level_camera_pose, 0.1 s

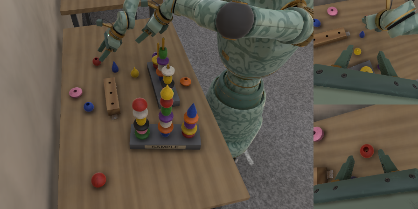R -265 765 918, -62 77 -14, -22 0 98, 59. L -60 603 842, -61 77 20, 32 0 95, 60. Base. Camera 826, 0 78 62, 100 0 0
R434691479438577486478500598059 L485651460439577520532500595060 B500500500

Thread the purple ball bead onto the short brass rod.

R432692479437576485478500597059 L491657472438577517527500596060
